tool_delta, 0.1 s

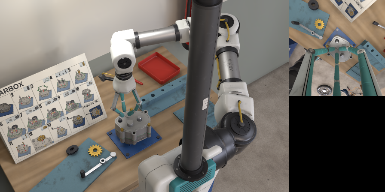R -62 1175 990, 0 100 0, 70 0 71, 15, tips 0 -14 200, 13 7 200, -12 7 199. Base. Camera 1342, 1 74 68, 100 -1 0

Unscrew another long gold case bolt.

R505511500500500577501t500500500i500500500m500500500 B500500500
